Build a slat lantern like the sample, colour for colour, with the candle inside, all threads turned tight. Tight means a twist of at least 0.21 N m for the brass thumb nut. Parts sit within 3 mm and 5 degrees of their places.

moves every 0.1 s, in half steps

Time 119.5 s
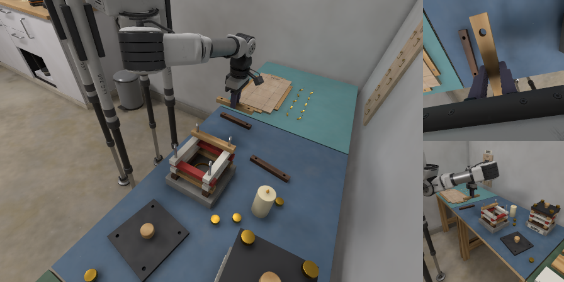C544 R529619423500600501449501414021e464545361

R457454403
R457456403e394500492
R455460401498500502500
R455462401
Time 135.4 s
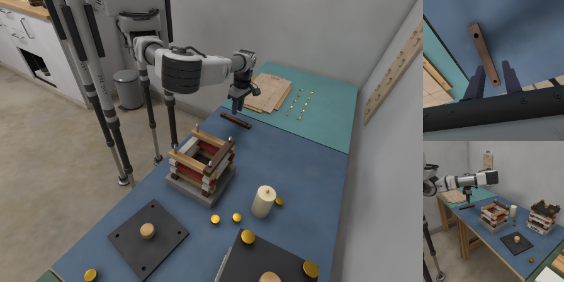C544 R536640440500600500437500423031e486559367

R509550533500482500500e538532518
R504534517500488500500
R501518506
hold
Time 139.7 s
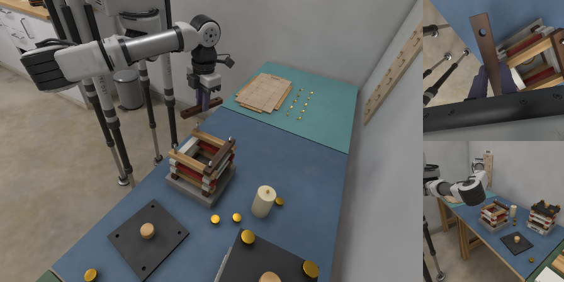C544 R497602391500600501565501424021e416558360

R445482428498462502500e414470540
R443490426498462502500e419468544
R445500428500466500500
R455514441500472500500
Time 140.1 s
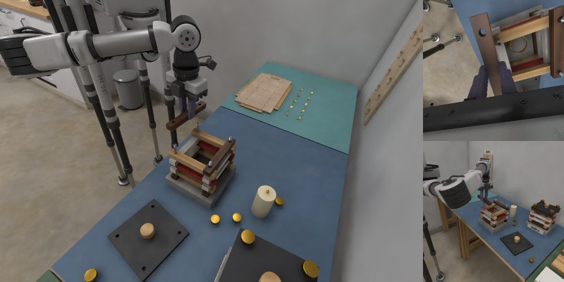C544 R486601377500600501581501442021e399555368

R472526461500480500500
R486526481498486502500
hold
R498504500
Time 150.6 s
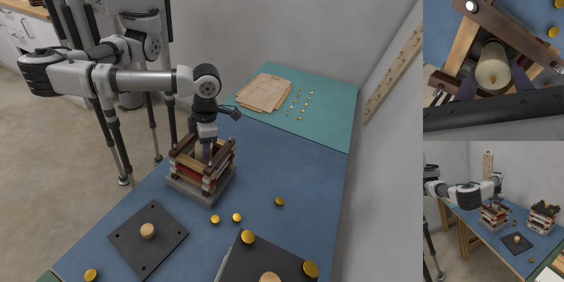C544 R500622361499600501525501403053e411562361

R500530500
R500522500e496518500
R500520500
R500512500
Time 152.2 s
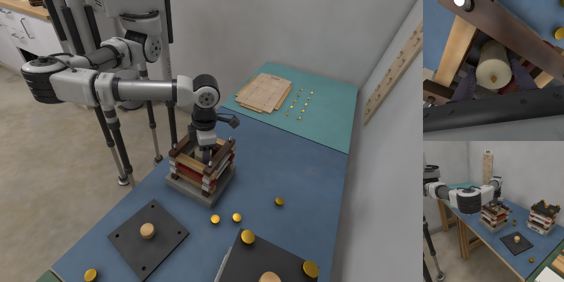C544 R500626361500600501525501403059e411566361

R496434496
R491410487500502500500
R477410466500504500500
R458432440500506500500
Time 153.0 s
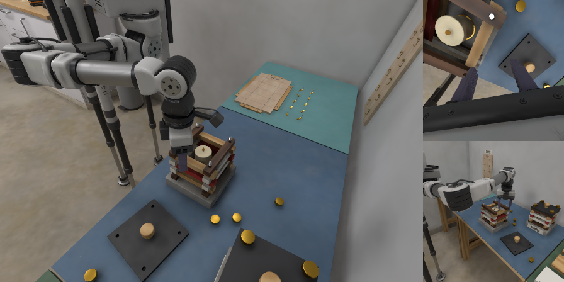C544 R485610339500600501518501402059e401559367

R436546409500508502500
R440554414500508500500
R444562418498508500500
R445566420498508500500
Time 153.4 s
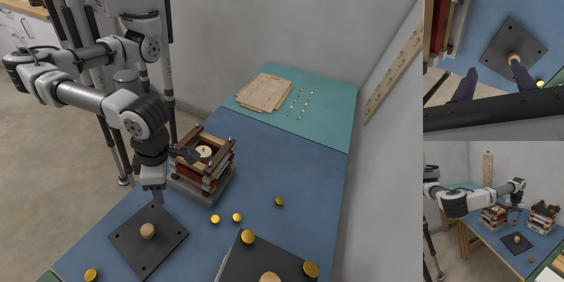C544 R473621321500600501512501401059e397564368

R451572429498508500500
R458576438500506500500
R470572455500504502500
R482560474498504502500
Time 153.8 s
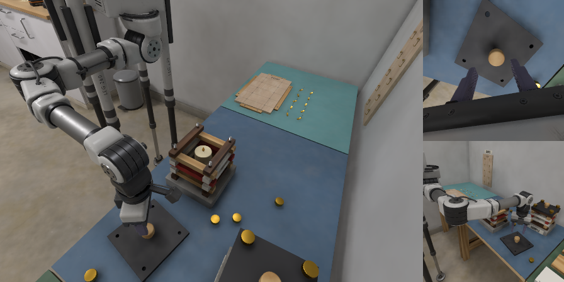C544 R465635310499600502508502400059e397572368

R493540489
hold
R500504498
hold
hold
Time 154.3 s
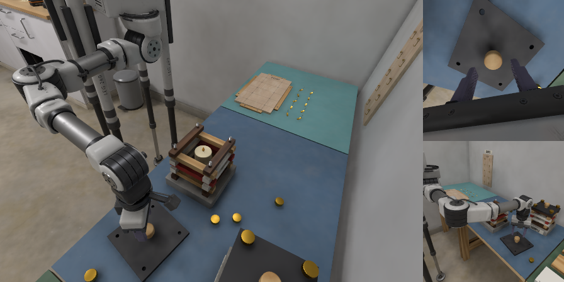C544 R465639309499600500507500400059e397574368

R502512500500500500487
R502526502e502524500
R502540502e502526500
R502542502e502522500
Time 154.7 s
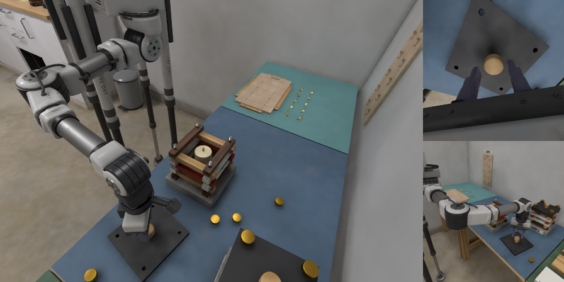C544 R465645310499600500507500400046e397577368

R500538500e502518500
R500530500
R500520500
hold
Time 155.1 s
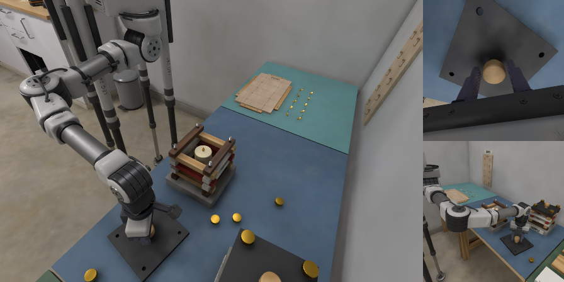C544 R465650310499600500507500400046e398580368

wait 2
R500498500500498500480
hold
R500500500
hold
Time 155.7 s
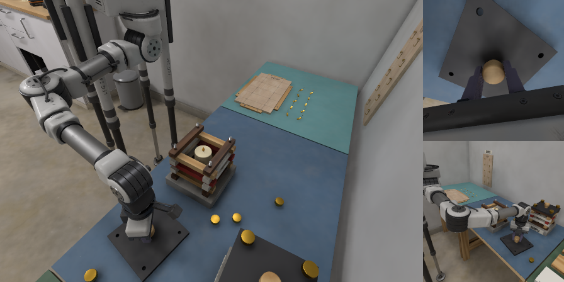C544 R465650310499600500508500400035e398580368

hold
hold
R500488500
R500464500
R502430500
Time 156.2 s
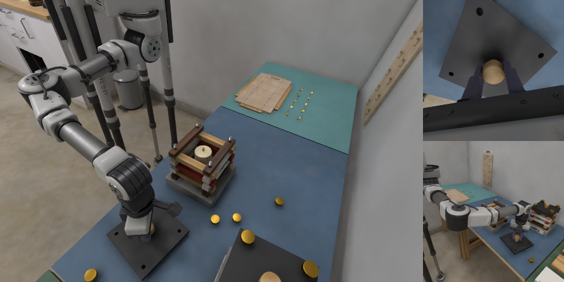C544 R465646310499600500508500400034e398579368

R502400502500496500500
R505384509500494500500
R509380515500494500500
R514384525500494500500
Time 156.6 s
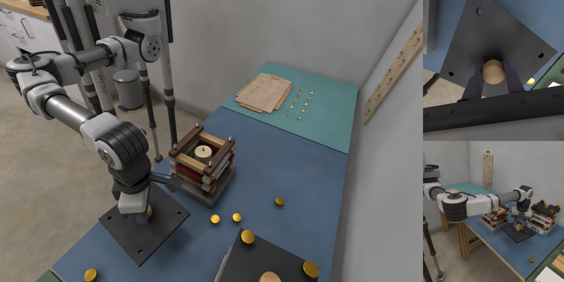C544 R466623312499600500512500401034e397568368

R517388534502492498500
R525396549502492498500
R532406563500492500500e499460506
R539424578500492502500e499466506
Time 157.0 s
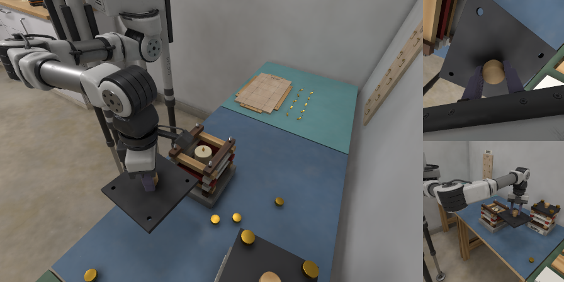C544 R472603322500600500517500401034e397558369

R545446591500492500500
R551470599500494500500
R552488606500494500500
R550502603502494500500
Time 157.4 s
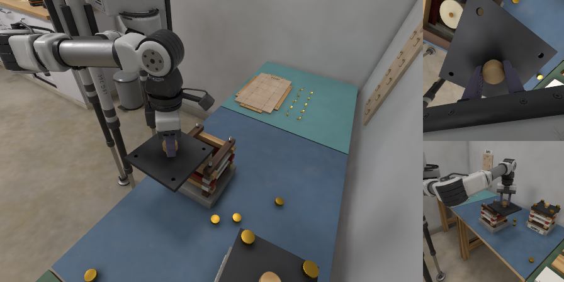C544 R481598342499600500522500402034e397553370

R547512595502494498500
R542514580502496498500
R532510561
R520504540500498500500
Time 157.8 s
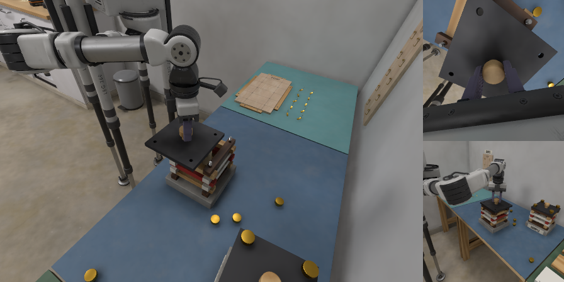C544 R489600357500600501524501403034e400552368

hold
hold
hold
R500500500
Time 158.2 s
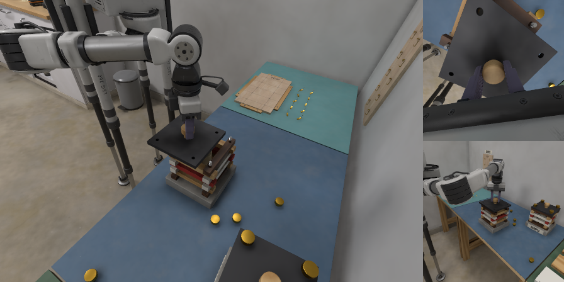C544 R489600358500600500525500403034e401552368

R504500500
R520500506
R535500509
R543500512
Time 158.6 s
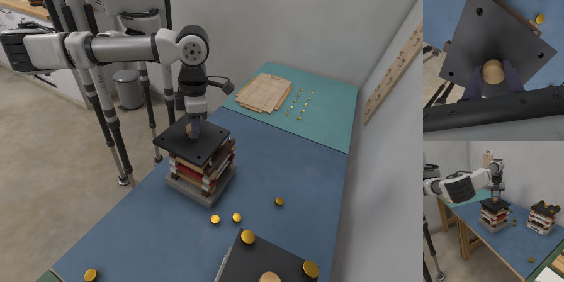C544 R494600359500600500525501403034e404551366

R541500510500498500500
R535502507
R525504506
R514508503
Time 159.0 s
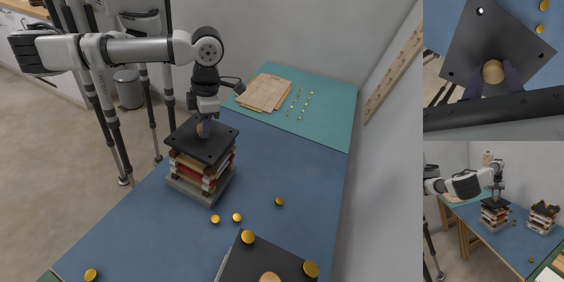C544 R500601361499600500525501403034e411551363

R506510503
R502514500
R500518500
R500520500
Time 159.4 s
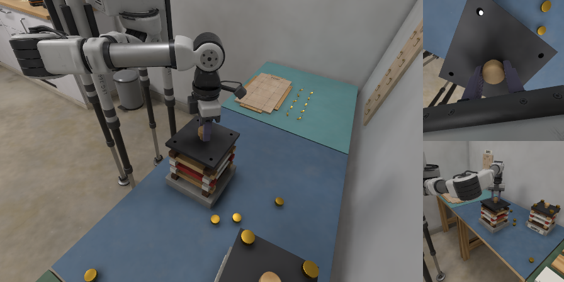C544 R501604361500600500525501403034e411552363

R498522500
R500520500
R500518500
R500510500
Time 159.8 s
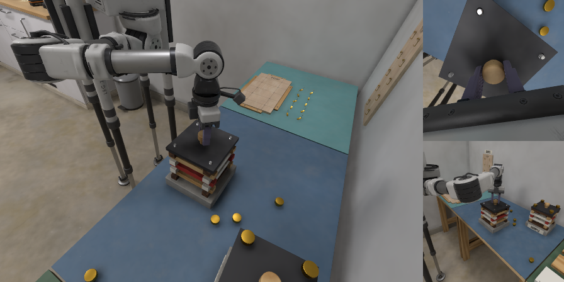C544 R501608361500600500526501403034e411554363

hold
hold
R500502500500500500510
R500502500500500500504
hold
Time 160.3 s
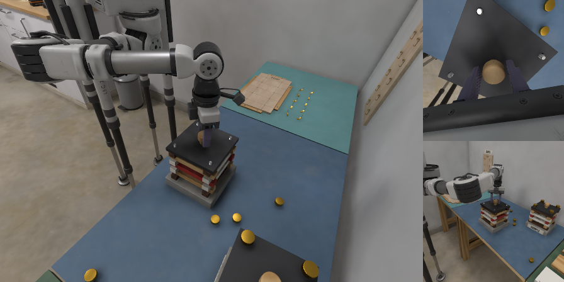C544 R501609361500600500526501403044e411554363

hold
hold
hold
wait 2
R500488500
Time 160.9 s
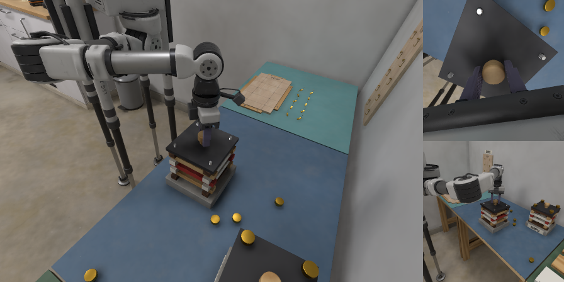C544 R501609361500600500526501403038e411554363

R500466500
R501440494500494500500
R504420482500484500500
R512426459500472500500
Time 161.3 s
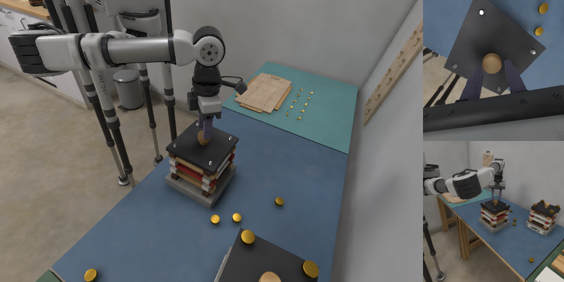C544 R501598360500600500530500405038e412550363

R519450428500460500500
R525486406502450500500
R528514398500444500500e542512484
R528538402500442500500e542508486
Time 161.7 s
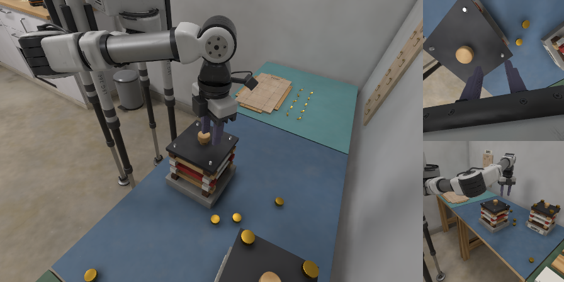C544 R506593343500600502558501419038e419550361

R525552408498440500500
R522570418498440500500
R519584429498442500500
R513596445498446500500
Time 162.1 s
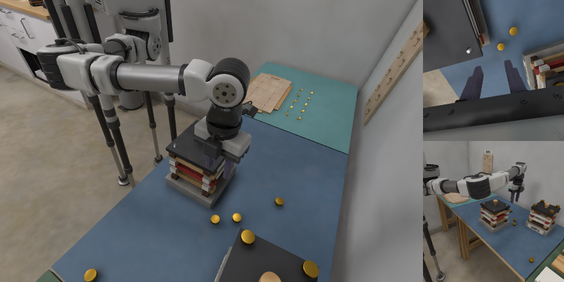C544 R510606327499600501586501449038e427557358

R510602461498450500500
R506608476498462500500
R503610488498480500500
R500606496500492500500
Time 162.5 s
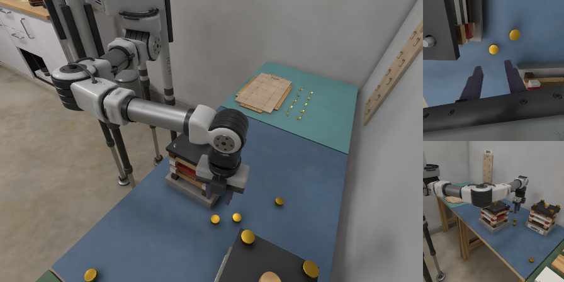C544 R511627321499600501596501473038e429568356

R500596500
R500578502
R500560502
R500538500
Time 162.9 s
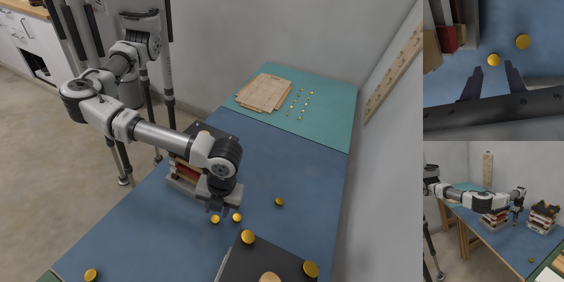C544 R511643321499600501597501474038e430576356

R500518500
hold
hold
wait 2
R500520498
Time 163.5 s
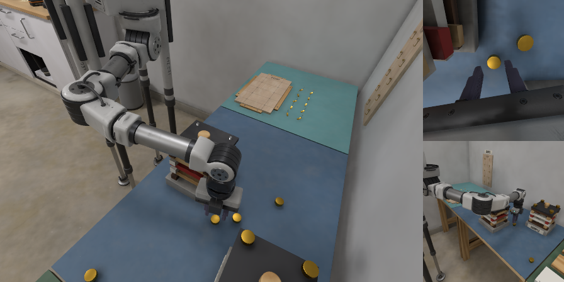C544 R511645321499600501597501474038e430577356

R498540496
R498552498
R500546500
R502528500
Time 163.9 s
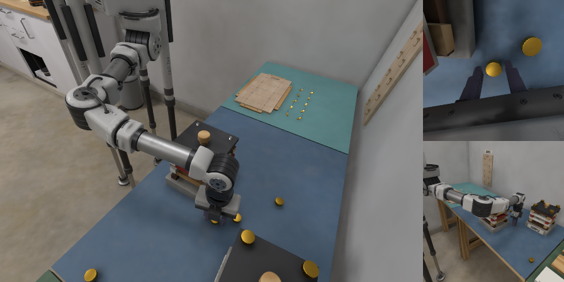C544 R511654321499600501597501474038e430581356

hold
hold
hold
R500500500500500500481
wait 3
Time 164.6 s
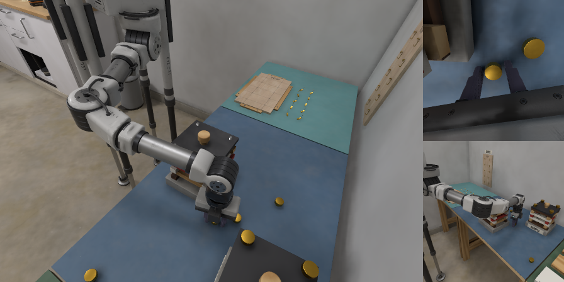C544 R511655321499600501597501474032e431581356

hold
hold
R500486500
R500464500500500500492
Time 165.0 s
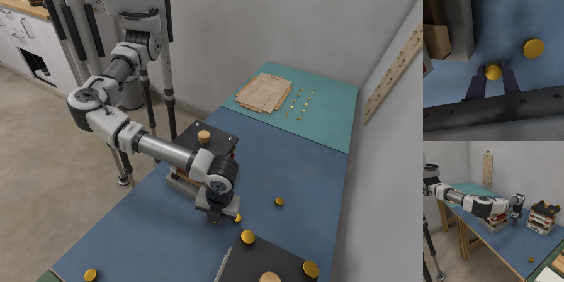C544 R511654321499600501597501474026e431581356

R500432500498494500500
R498408502500482500500
R500390502500468500500e492450499
R500386504500456500500
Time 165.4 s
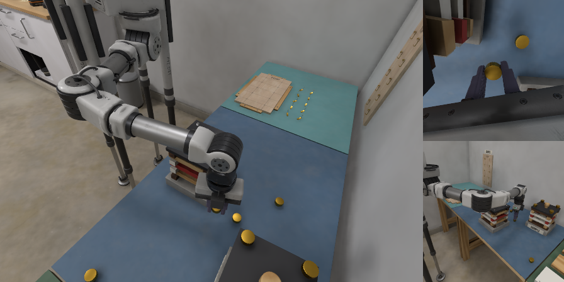C544 R511635321500600500599501489026e429573356

R499384506500448500500
R497384508502444500500
R496386516502442500500
R496388524500442500500
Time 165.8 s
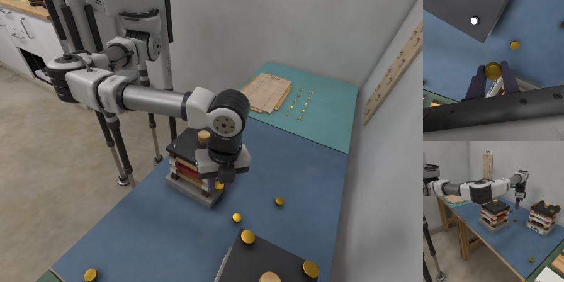C544 R511612323500600501596500528026e428562357

R492412539500446500500
R488450559500452500500
R488490565500464500500
R491512555500474500500
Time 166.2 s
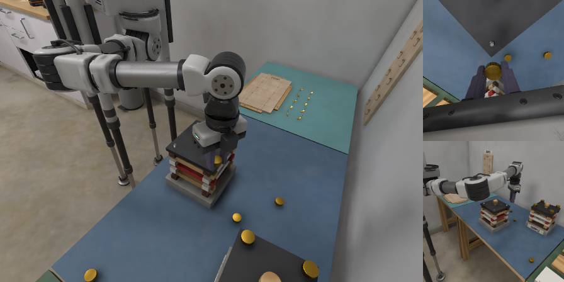C544 R509603334500600500583500555026e424556358

R493518535502486502500
hold
hold
R500500500
hold
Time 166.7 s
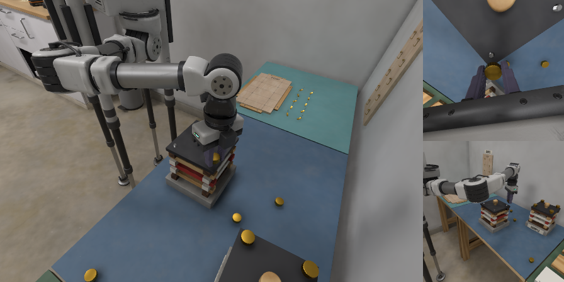C544 R508605337499600501581500559026e422557359

R500500502
R495500506
R489502513
R489504515
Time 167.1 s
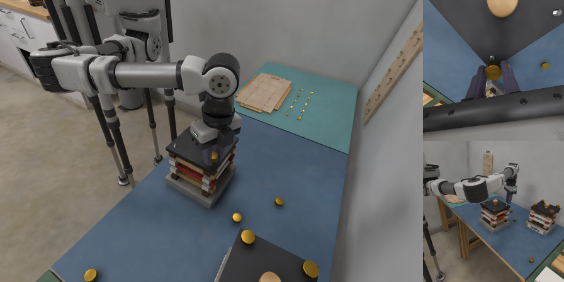C544 R507606339499600501581500558026e421558359

R491508513
R495510506
R498514502
R500514500
